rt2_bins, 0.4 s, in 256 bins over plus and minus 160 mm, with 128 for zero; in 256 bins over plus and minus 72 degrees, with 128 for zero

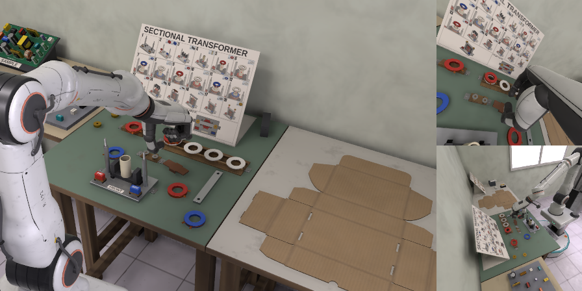R 577 -24 82, 9 -4 -99, 92 -39 10, 6, tips 24 47 154, 25 87 156, 9 62 105, -14 58 94, -30 56 85. Base. Camera -444 -493 899, 77 24 -58, 33 -94 5

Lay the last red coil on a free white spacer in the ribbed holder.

0 106 112 131 128 128 145 243 128 128 128 128 128 128 128 128 128 128 128 128 128 128 128 128 128 128
